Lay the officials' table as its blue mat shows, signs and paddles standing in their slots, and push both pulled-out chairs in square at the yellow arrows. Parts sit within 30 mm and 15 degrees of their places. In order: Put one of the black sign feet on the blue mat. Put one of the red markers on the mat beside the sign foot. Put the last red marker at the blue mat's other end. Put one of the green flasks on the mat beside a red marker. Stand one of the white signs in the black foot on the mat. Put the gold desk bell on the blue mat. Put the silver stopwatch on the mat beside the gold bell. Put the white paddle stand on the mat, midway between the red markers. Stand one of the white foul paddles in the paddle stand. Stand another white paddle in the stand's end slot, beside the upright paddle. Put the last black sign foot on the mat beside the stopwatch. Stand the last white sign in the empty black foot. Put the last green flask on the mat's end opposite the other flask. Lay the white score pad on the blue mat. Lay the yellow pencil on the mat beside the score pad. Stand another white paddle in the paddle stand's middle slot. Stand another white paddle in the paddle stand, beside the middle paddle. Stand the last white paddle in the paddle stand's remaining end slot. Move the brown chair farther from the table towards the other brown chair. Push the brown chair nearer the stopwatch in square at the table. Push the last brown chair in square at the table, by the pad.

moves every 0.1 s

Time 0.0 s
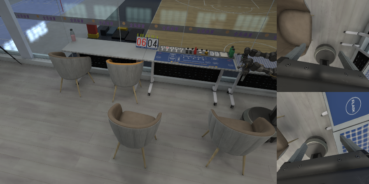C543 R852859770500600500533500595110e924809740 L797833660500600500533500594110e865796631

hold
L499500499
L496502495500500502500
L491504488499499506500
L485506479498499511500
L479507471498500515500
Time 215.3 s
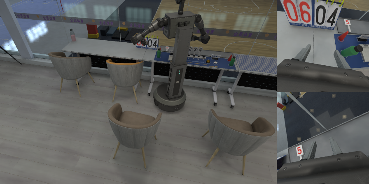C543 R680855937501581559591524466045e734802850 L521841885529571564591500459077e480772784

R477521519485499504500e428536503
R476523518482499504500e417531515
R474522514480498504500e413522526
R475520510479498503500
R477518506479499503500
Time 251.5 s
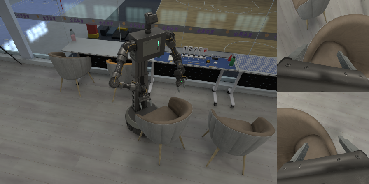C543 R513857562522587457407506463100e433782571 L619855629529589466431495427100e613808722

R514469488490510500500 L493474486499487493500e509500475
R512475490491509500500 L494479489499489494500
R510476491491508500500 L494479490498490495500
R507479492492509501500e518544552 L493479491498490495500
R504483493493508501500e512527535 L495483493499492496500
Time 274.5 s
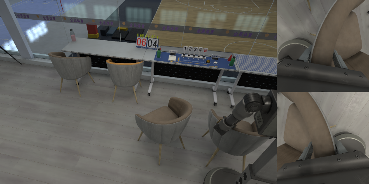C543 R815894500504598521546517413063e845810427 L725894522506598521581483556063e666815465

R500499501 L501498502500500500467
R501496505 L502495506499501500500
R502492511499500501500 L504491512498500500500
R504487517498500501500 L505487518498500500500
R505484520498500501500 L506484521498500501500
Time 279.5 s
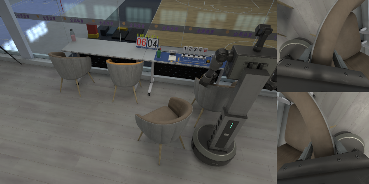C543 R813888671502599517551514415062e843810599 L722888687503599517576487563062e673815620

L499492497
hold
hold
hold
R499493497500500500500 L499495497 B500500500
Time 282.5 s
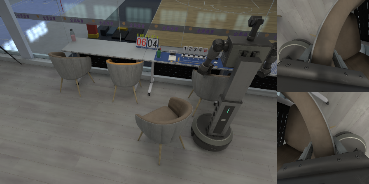C543 R818890728503598519552515416062e850809656 L727890742503598519575485564062e681814673

R495511525504503500500 L497513535504503499500
R497506525502502500500 L498508533
R499501520 L500502523500501500500
R501498513 L501499515
R501498511 L502499511
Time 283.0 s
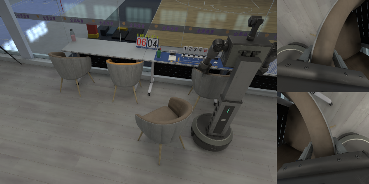C543 R817893737503598522550517415062e846808664 L726894754505597522577482562062e684811683

R502498510 L502499511
R501498509 L502499509
hold
R500498501
hold
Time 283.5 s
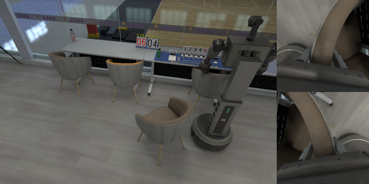C543 R818893741503598521550517415062e845807667 L727894757504598522577483562062e685811686

hold
R500501500500500500538 L500501499500500500538
R500499499 L500500499
R500497498 L500498499
R500493497 L499495498
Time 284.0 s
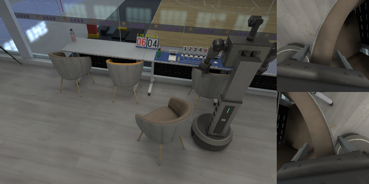C543 R818893740503598522550517415100e846807667 L727893757504597522577483561092e685811686

R499482495 L499490496
R499468492e508503488 L499483495
R500456489501498499500 L499474493
R503450489501496497500 L498467491e494504486
R508454492502492493500 L498462489500501501500e498505484
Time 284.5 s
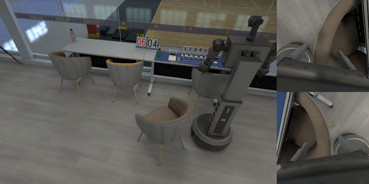C543 R818874736504597523553517417100e848809660 L726882754504597522577483561100e683812681

R512461495503488490500 L497459488500502503500e505506481
R514471494504486488500 L496460482500504505500
R514477491504485488500 L494463476501506507500
R514484487503485488500 L493469469501508509500
R513486485503484489500 L492474465501509509500
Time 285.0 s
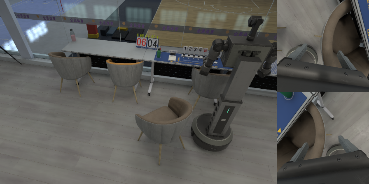C543 R825862732516593532574510434100e850809656 L724864743497597524584490554100e686816669

R513487484504485489500 L492480462500508509500
R512488485504485489500 L492485463500507508500
R510491488503488491500 L493489468500506507500
R507493491502491493500 L495492476500505506500e497501482
R504496495501495496500 L497495486500503504500e500501490
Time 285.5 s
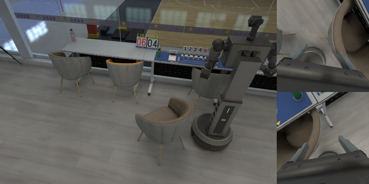C543 R829857726522588541587501451100e864805653 L720858729488596526590499544100e684817656

R501498498 L499498493
L499500498
R500501499500500500500
hold
hold
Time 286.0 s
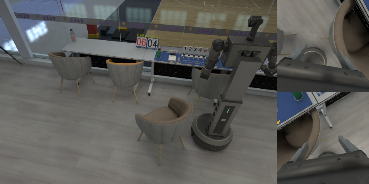C543 R830857726523588541587500451100e865804652 L720857728488596525590500544100e685817655

hold
B499500500
B495500499
B489500498
R500499499 B482500497
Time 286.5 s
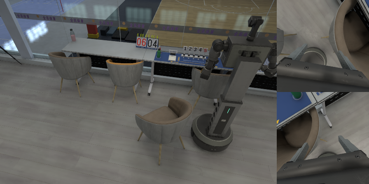C543 R830857724523588541587500451100e865804650 L720858726488596525590500544100e684817653

B477500496
B471500494
B465500493
B460500492
B455500491
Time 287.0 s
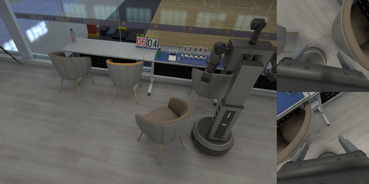C543 R829857706524588541586500449100e863804632 L720858711488596526591500542100e682817639

B450500490
B445501489
B441501487
B437501487
B434501488
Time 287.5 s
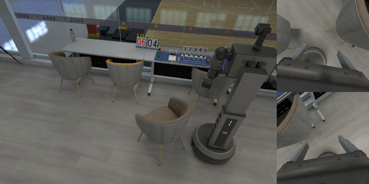C543 R827857670526588540584500445100e858804598 L718857680489596526593500537100e678817613

B432501487
B429501486
B427501485
B425501485
B425501485
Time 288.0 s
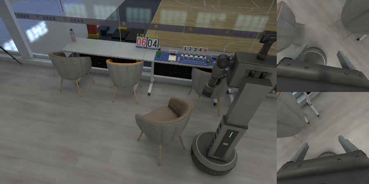C543 R822857629528588538581500441100e850804556 L714857645491596527595500532100e671817581

B423501484
B423501484
B423501485
B424501485
B426501485
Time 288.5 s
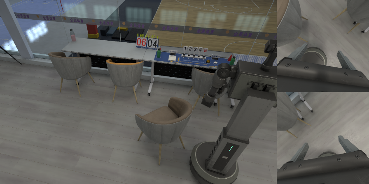C543 R815857585530588537577500436100e838804511 L708857607492596527596500527100e661817546

B428501485
B430501485
B433501486
B436501487
B439501488
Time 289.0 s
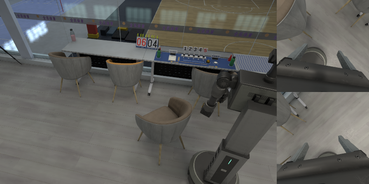C543 R807857547532588535574500432100e826804471 L701857575494596528598500522100e650817515

B443501489
B448500490
B452500491
B458500491
B462500491
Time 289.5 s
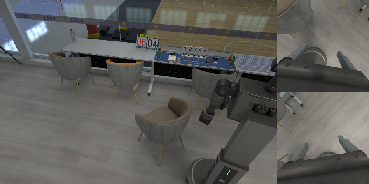C543 R799857520533588534571500430100e815804442 L694857551495596528598500518100e641817493

B468500493
B474500494
B480500496
B486500497
B491500498
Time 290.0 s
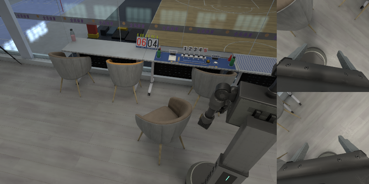C543 R796857508534588533570500429100e810804429 L691857541495596528599500517100e637817482

B496500501
B494500511
B488500527
R498499500 L498500499 B480499543
B474499557
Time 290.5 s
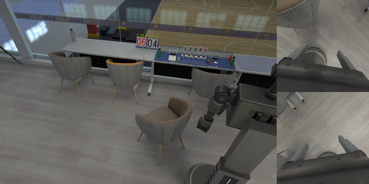C543 R789857511531588535575500434100e807804431 L682858537493596527597500523100e632817473

B469498566
R499499499 B466498573
B465498574
R501501500500499500500 B467498570
B470498565
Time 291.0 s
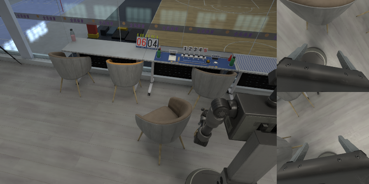C543 R760857515521588542589500455100e798804444 L650857513487596525588500547100e618817440

L500500500 B474498555
R500500501 B480499541
B488499525
R502501501 L502500502 B496500511
R503501501500501500500 B505500507
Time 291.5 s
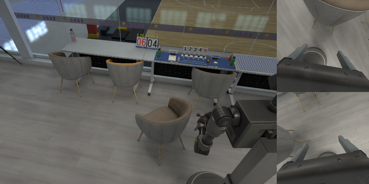C543 R744857515515588545595500468100e793804450 L636857498484596523581500559100e614817421

B516500512
L500501502 B528500522
R498501503 B538501532
R497501504 B547502541
L498502502 B554502547
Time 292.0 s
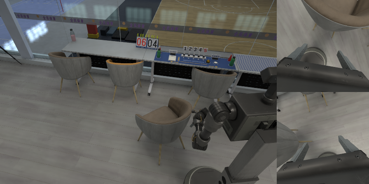C543 R731857539511588547597500477100e787804474 L625857511481596521574500567100e612817430

B561503551
B566503555
B569503558
B571504559
B569504560
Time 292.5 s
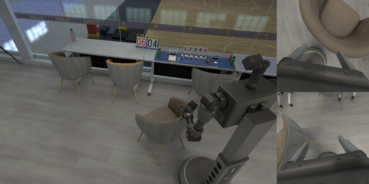C543 R702857576502588548600500495100e767804527 L603857529477596517561500579100e604817448

B566503555
B561503550
B556503547
B548502540
B539501531
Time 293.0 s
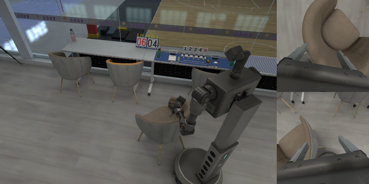C543 R664857609493588547599500515100e740804570 L576858543475596512544500590100e594817463

B529501524
R502499498 B518501516
L502498498
hold
L502498499
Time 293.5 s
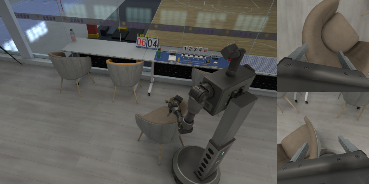C543 R657857614491588547598500518100e731804581 L572857545474596512541500591100e591817467

R501499499
hold
hold
hold
hold
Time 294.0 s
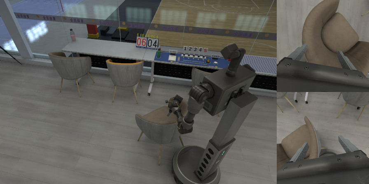C543 R657857614491588547598500518100e731804580 L571857546474596512541500591100e591817467

hold
hold
hold
R495505491497503501510 L496506494501498498510
R490510480495507503500 L492513487503495496500
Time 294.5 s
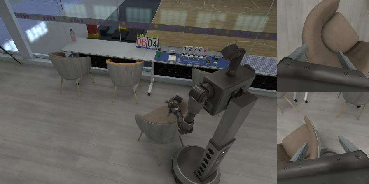C543 R656858612491589545599502516104e731805579 L571859544476596512539499592103e591817466

R484516467491511505500 L488519480504492494500
R481519461490513506500 L485522478505491493500
R478522455488515506500 L483526476505490493500
R478523456488515506500 L483529476505490493500
R477522456488515507500 L484532479505491493500
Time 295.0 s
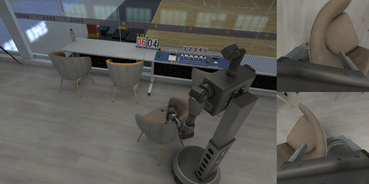C543 R646868592491595530599512491110e722812565 L563871533485597516524488596110e589816454

R478523457488514507500 L485534483504492493500
R479529463489513506500e489500502 L489534490503494495500
R480537471491510505500e489496515 L492533497
R486541488495506503500e491493525 L495530502
R492541500e490493522 L496527505
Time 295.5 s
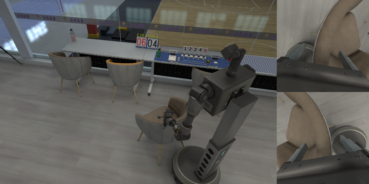C543 R637882579488598518595517473110e717812566 L559886530489598519516483597110e581814448

R496534507e490494517 L497522505
R498525507500500501460e492496511 L497518504501500500460
R499515504500500501460 L499511502501500500460
R500507502500500500460 L501506500500500500460
R500502500 L500501500500500500460
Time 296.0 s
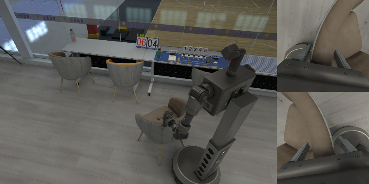C543 R636894581488598518594517472089e713811571 L558894532489598519516483597071e577814451

R500500500500499500460 L500501500500500500460
R500500500500499500460 L500500500500500500462
R500499501500500500460 L500499500
R497496504499500500500 L497496504499500500500
R496492509499500499500 L494492508498500499500
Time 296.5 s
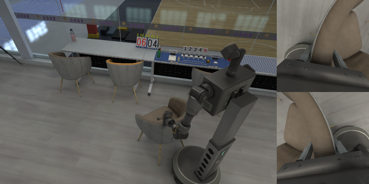C543 R635894581487598517595517473063e713811571 L558894532490598519516483597063e578814451

R492488514498500498500 L490488514498500499500
R490484518498500498500 L488484517497500499500
R491484517 L489484516
R492485514499500499500 L491485513498500500500
R496488509 L494488508
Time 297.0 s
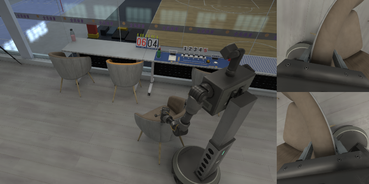C543 R631890588490599513595513472063e708811571 L554890539493599515516486598063e579815460

R498490505 L496490505
L499486502
R500492502 L499487501
hold
hold
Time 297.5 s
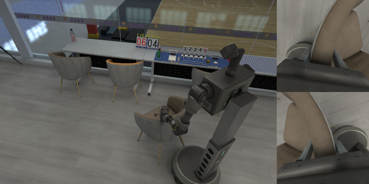C543 R631889589490599513595513472063e706811571 L553889540493599514515487598063e580816462

hold
B503500501
B511500504
B523500507
B536500507
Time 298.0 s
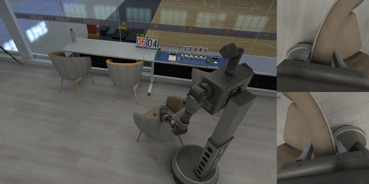C543 R626888591491599512596512474063e702811575 L549888540491599514513487598063e577815464

B547500506
L496493504 B556500510
B562500513
B565499515
B567499517
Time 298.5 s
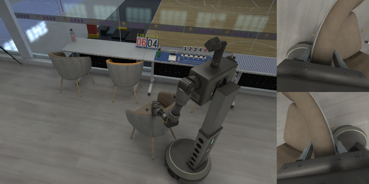C543 R601888616490599512597512480063e680811602 L528888560491599514506487599062e563816482

L499493501 B566499519
B561499519
B555499518
B546499517
B536499515
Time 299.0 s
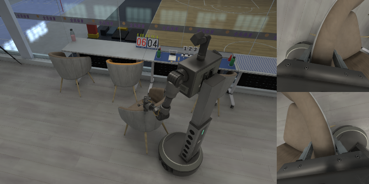C543 R579888635489599511598513486063e656811628 L509888575490599514501486599062e547816502

B523499510
B510499505
B505499498
B507499489
R501495502501500501500 B514498477
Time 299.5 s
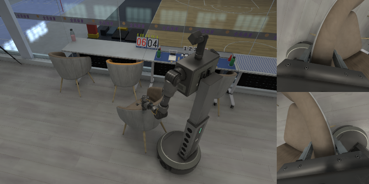C543 R574888640488599512598513487063e651811634 L505888579490599513499487599062e543816507

L499491507 B521498465
R505497506 B528498455
B534497448
B538497440
B542496435
